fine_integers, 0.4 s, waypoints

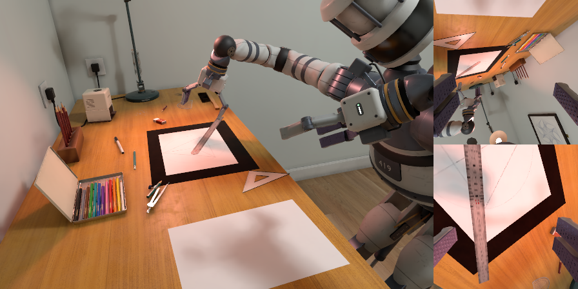R 460 -444 839, 35 -20 -91, 80 -45 41, 120. L 375 104 962, 58 -63 -51, 81 46 36, 120. Camera 633 573 1201, -19 -88 -43, -97 24 -6
46027,-44408,83922,23870,13966,2955,11995,37538,10441,96187,12471,17067,-2364,11999

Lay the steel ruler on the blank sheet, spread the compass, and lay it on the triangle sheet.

46172,-44476,79910,23843,13940,2876,7239,37544,10441,96183,12472,17069,-2363,12000
